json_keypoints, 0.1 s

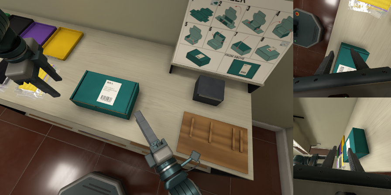R 580 -207 161, 68 71 -16, -11 -11 -99, 41. L 601 124 185, 1 -1 -100, 89 45 0, 60. Base. Camera 446 -273 629, 42 12 -90, 29 -96 0
{"right": {"points": [497.4, -292.8, 180.2, 582.9, -204.0, 191.3, 576.3, -210.8, 131.6]}, "left": {"points": [600.7, 124.8, 304.8, 637.0, 142.1, 184.9, 565.8, 105.9, 184.7]}, "base": [0.0, 0.0, 0.000]}

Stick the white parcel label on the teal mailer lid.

{"right": {"points": [497.4, -292.7, 180.0, 582.9, -203.9, 191.2, 576.4, -210.7, 131.4]}, "left": {"points": [588.0, 179.4, 321.3, 620.1, 203.5, 201.4, 556.0, 155.7, 201.3]}, "base": [0.0, -0.1, 0.000]}
